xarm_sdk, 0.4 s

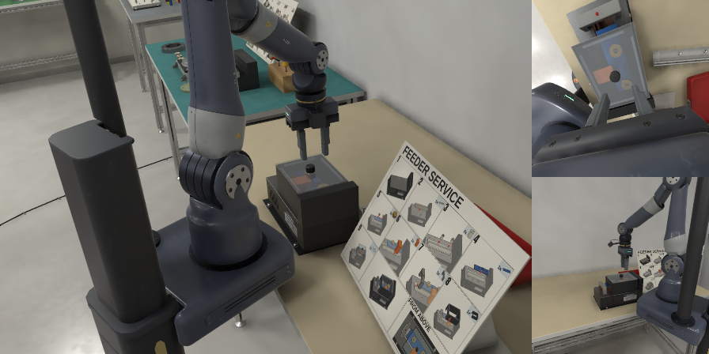R 355 34 1055, 0 -1 -100, 91 -42 0, 42. Base. Camera -449 -792 1629, 54 69 -48, 75 -66 -10
arm.set_servo_cartesian([355.3, 34.3, 1054.9, 179.9, 0.4, 65.1])
arm.set_gripper_position(325)
base.move(0.0, 0.0, 0.0)

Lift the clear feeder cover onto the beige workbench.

arm.set_servo_cartesian([360.1, 46.3, 1048.1, 180.1, -0.2, 66.3])
base.move(0.0, -0.2, 0.0)
